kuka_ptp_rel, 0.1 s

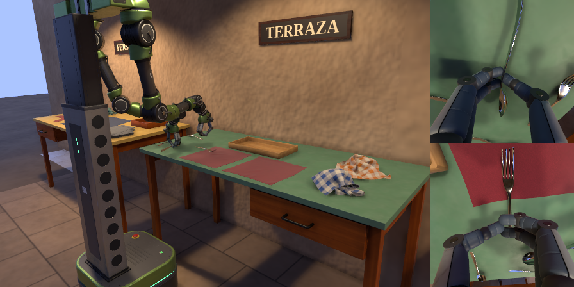R joints -11 4 94 -12 -59 -161, 553 -146 882, 0 0 -100, -100 8 0, 0, tips 0 -6 129, 12 4 130, -12 4 130. L joints -34 12 74 -29 -113 -50, 441 35 821, 0 0 -100, -19 98 0, 0, tips 0 7 144, 12 -6 146, -12 -7 146. Torso joints 728. Base. Camera -795 -1520 1355, 70 67 -26, 68 -73 -4

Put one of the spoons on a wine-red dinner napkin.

L: PTP_REL {A1 -0.05, A2 -0.18, A3 0.79, A4 -0.36, A5 -0.26, A6 -0.84}
